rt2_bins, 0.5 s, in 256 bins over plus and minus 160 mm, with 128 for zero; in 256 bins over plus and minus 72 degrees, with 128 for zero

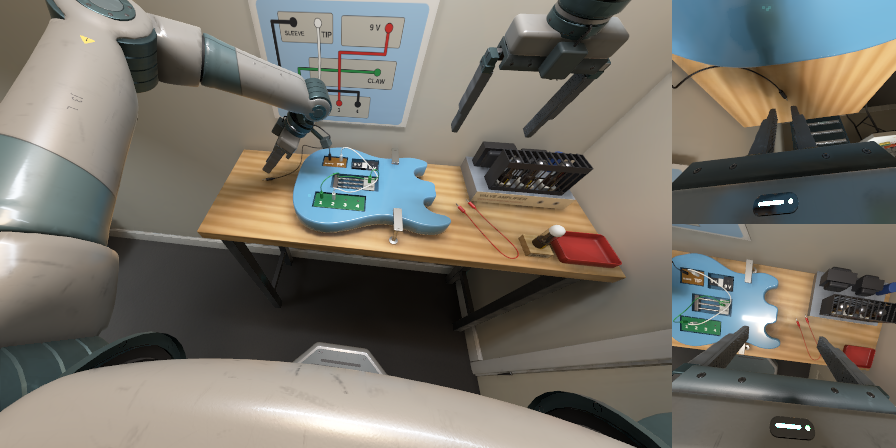R 576 -245 282, 21 0 -98, 0 -100 0, 128. L 657 284 65, 0 61 -79, -100 0 0, 26. Base. Camera 129 8 533, 57 7 -82, 12 -99 0

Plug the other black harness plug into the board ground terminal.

0 128 129 128 128 128 128 0 128 128 127 128 128 128 203 128 128 128
